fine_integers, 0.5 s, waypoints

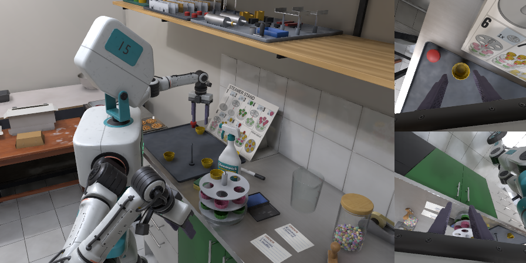R 263 -369 212, 34 37 -86, -73 68 0, 44. L 447 655 83, 0 0 -100, 84 -54 0, 65. Base. Camera 197 -1117 878, 12 89 -43, 99 -12 2
26327,-36879,21199,-10500,24286,2890,4374,44733,65492,8262,27516,15122,-72,6510,0,0,0

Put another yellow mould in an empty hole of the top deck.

26332,-36870,21196,-10502,24289,2890,4374,45066,65438,3789,27504,15146,-43,4610,2,2,0
